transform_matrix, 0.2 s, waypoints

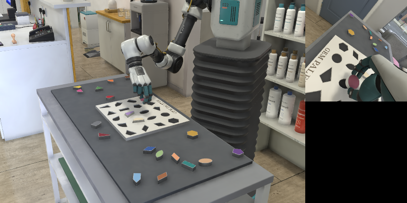R 475 -200 882, 0 -1 -100, 55 84 0, 29, tips 15 24 124, 24 69 125, 6 68 125, -10 43 56, -22 42 51. Base. Camera 1508 489 1426, -77 -48 -41, -53 85 0
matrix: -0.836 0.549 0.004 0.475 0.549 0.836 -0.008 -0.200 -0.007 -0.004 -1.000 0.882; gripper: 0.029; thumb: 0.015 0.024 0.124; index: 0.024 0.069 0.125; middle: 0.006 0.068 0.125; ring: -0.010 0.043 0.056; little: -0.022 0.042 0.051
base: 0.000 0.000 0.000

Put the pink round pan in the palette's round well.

matrix: -0.894 0.447 -0.002 0.465 0.447 0.894 0.002 -0.146 0.002 0.001 -1.000 0.882; gripper: 0.015; thumb: 0.016 0.036 0.121; index: 0.023 0.064 0.124; middle: 0.006 0.061 0.123; ring: -0.011 0.043 0.056; little: -0.021 0.041 0.052
